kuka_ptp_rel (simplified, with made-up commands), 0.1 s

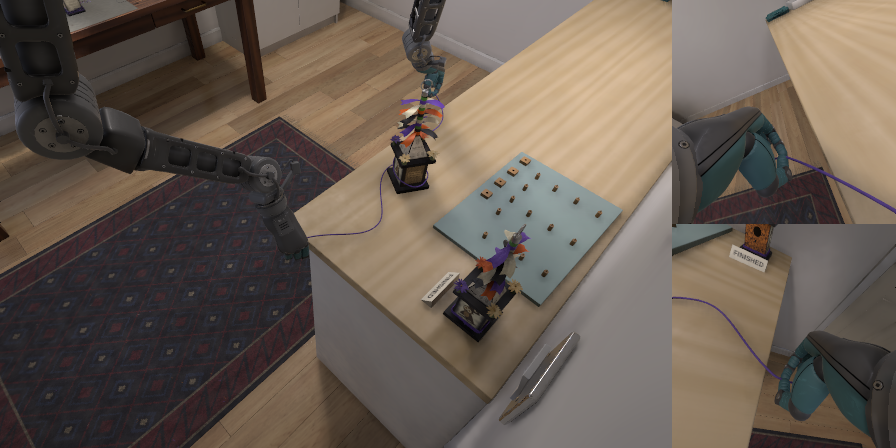R joints -10 18 -70 72 -40 -50 113, 138 -47 798, -15 17 -97, 96 -23 -18, 0, tips 18 39 106, 20 49 107, 7 44 68, -10 40 61. L joints 0 50 -111 41 -19 -28 -128, -13 660 797, 19 -7 -98, 16 -98 10, 0, tips 17 -39 105, 20 -48 107, 7 -45 63, -10 -43 56. Torso joints 686. Base. Camera 603 -383 1612, -44 44 -79, 70 72 1

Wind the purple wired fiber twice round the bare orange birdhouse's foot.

R: PTP_REL {A1 0.72, A2 1.57, A3 -0.33, A4 2.41, A5 2.68, A6 0.10, A7 -3.75}
R: SET_middle({middle_x 0.0, middle_y 0.0, middle_z -0.9})
R: SET_ring({ring_x 0.0, ring_y 0.5, ring_z -1.6})
L: PTP_REL {A1 -0.27, A2 -1.03, A3 -1.14, A4 -0.24, A5 3.20, A6 -1.01, A7 -1.22}
